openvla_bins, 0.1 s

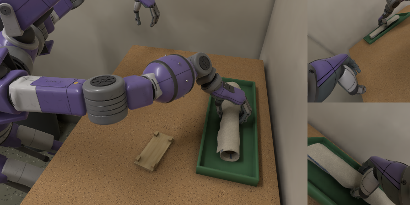R 252 42 862, 14 79 60, 98 -1 -22, 44, tips 18 16 124, 21 75 125, 4 74 126, -13 73 122. L -35 -347 1158, 0 78 62, -96 -17 22, 42, tips 15 -18 125, 21 -75 125, 4 -75 125, -13 -76 121. Camera 604, 0 -78 -62

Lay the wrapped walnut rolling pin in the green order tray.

128 128 128 128 128 128 77 127 116 130 128 136 129 128 136 129 128 134 128 128 128 128 128 128 128 113 128 128 128 128 128 128 128 128 128 128 128 128
